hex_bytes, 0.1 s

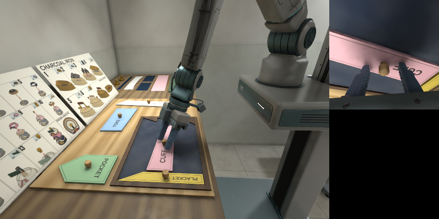R -11 336 471, -36 92 -17, 41 -1 -91, 49. Base. Camera 369, -1 42 91, 100 3 0

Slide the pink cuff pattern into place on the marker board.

800800800800800800EA0800800800
